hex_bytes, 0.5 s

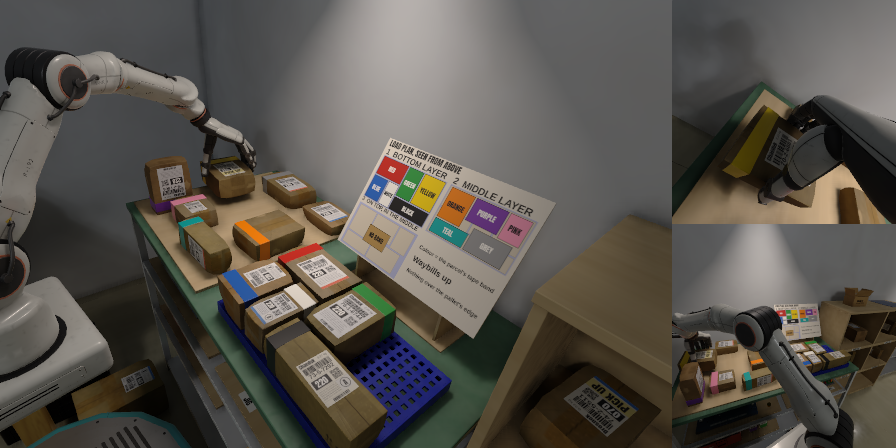R -343 513 1202, -1 100 -1, 80 1 61, 129, tips 22 -10 177, 29 141 178, 6 140 178, -18 140 173, -39 137 151. Base. Camera 625, 4 51 86, 100 -8 0

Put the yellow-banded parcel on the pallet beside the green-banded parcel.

6267E475A7F97F78BE2A6800800800800800800800800800800800800800800800800800800
